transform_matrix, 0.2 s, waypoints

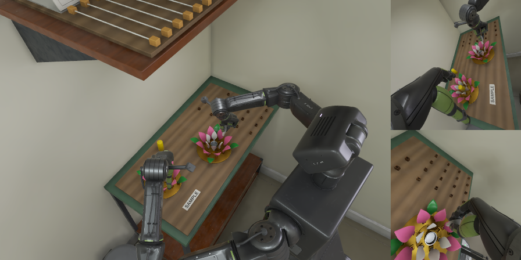R 522 -206 136, 0 20 -98, -5 -98 -20, 1, tips 15 38 125, 25 54 126, 7 54 126, -10 42 56, -22 42 51. L 461 202 310, 0 0 -100, -70 72 0, 96, tips 15 12 123, 21 -106 124, 4 -106 125, -13 -107 122, -28 -104 102. Base. Camera 15 488 1192, 45 -44 -78, -73 -68 -4
right matrix: 0.999 -0.051 -0.001 0.522 -0.050 -0.978 0.203 -0.206 -0.011 -0.203 -0.979 0.136; gripper: 0.001; thumb: 0.015 0.038 0.125; index: 0.025 0.054 0.126; middle: 0.007 0.054 0.126; ring: -0.010 0.042 0.056; little: -0.022 0.042 0.051
left matrix: -0.716 -0.698 -0.002 0.461 -0.698 0.716 0.001 0.202 0.001 0.002 -1.000 0.310; gripper: 0.096; thumb: 0.015 0.012 0.123; index: 0.021 -0.106 0.124; middle: 0.004 -0.106 0.125; ring: -0.013 -0.107 0.122; little: -0.028 -0.104 0.102
base: 0.000 0.000 0.000

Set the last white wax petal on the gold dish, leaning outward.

right matrix: 0.978 -0.208 0.030 0.524 -0.210 -0.957 0.200 -0.188 -0.012 -0.202 -0.979 0.126; gripper: 0.000; thumb: 0.017 0.052 0.120; index: 0.022 0.046 0.123; middle: 0.006 0.047 0.123; ring: -0.010 0.042 0.057
left matrix: -0.708 -0.706 -0.002 0.461 -0.706 0.708 0.002 0.203 0.000 0.003 -1.000 0.310
